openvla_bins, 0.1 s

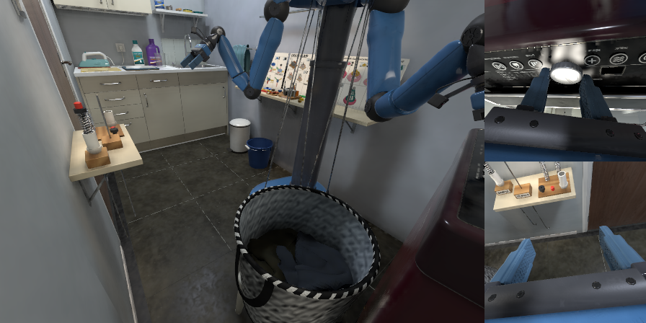R -269 -477 996, -66 74 -12, -59 -41 70, 94. L 484 -10 356, 18 98 -2, 94 -17 31, 45. Base. Camera 1135, 2 -87 -49

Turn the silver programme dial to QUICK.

128 128 128 128 128 128 255 128 128 128 128 117 122 105 128 128 128
